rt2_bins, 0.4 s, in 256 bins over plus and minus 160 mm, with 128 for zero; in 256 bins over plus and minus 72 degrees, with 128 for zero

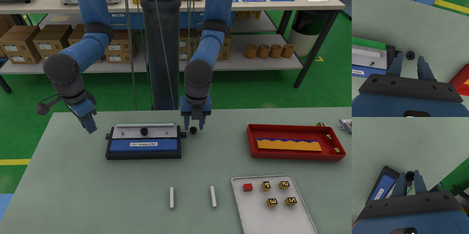R 438 -217 88, 0 0 -100, -69 -73 0, 23. L 398 128 45, 0 0 -100, -4 100 0, 40. Base. Camera 889 68 631, -67 0 -74, 0 100 0

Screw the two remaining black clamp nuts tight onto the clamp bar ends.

0 128 128 128 128 128 128 255 128 128 114 128 128 128 146 128 128 128
